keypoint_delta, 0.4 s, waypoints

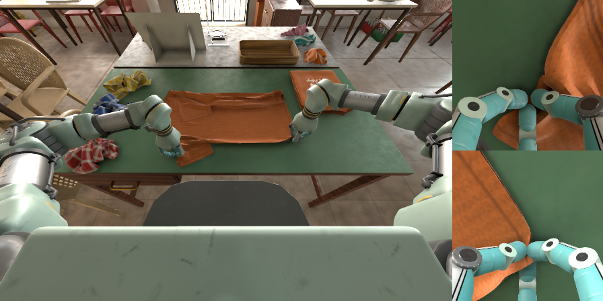R 321 561 415, 3 100 0, 50 -2 -87, 1, tips 0 -10 143, 7 4 143, -8 4 143. L -219 559 332, -2 100 -2, -5 2 100, 5, tips 0 13 144, 8 -4 144, -8 -5 144. Base. Head 0 58. Camera 1374, 0 85 53, 100 0 0

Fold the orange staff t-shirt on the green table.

R496501500488500521511499480t500522485i472484474m528484475 L502501502499501511500500490t500488494i484508488m515509489 B500500500 E499499
